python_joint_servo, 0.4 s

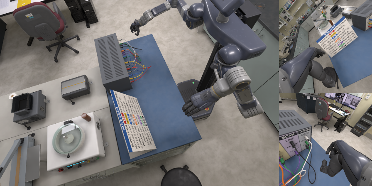R joints 80 88 -84 102 53 -76 95, 512 -437 1018, 31 16 -94, 45 -89 0, 12, tips 17 28 107, 17 66 107, 6 43 74, -10 40 66, -22 39 59. L joints 81 98 -30 87 90 -113 9, 377 431 1261, 0 0 -100, -100 0 0, 96, tips 15 12 123, 21 -106 124, 4 -106 125, -13 -107 122, -28 -104 102. Torso joints 568. Base. Camera 635 669 1994, -1 -47 -88, -96 26 -12
right.servo_j([1.389, 1.541, -1.472, 1.787, 0.924, -1.324, 1.667])
right.gripper.move(0.012)
right.move_thumb(0.017, 0.028, 0.107)
right.move_index(0.017, 0.066, 0.107)
right.move_middle(0.006, 0.043, 0.074)
right.move_ring(-0.010, 0.040, 0.066)
right.move_little(-0.022, 0.039, 0.059)
left.servo_j([1.416, 1.708, -0.531, 1.512, 1.565, -1.973, 0.150])
left.gripper.move(0.096)
left.move_thumb(0.015, 0.012, 0.123)
left.move_index(0.021, -0.106, 0.124)
left.move_middle(0.004, -0.106, 0.125)
left.move_ring(-0.013, -0.107, 0.122)
left.move_little(-0.028, -0.104, 0.102)
torso.move(0.568)
base.move(0.000, 0.000, 0.000)

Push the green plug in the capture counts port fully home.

right.servo_j([1.214, 1.400, -1.531, 1.653, 0.666, -1.421, 2.196])
right.move_thumb(0.018, 0.028, 0.107)
right.move_index(0.018, 0.067, 0.107)
right.move_little(-0.021, 0.039, 0.059)
left.servo_j([1.414, 1.716, -0.529, 1.504, 1.567, -1.977, 0.150])
torso.move(0.565)
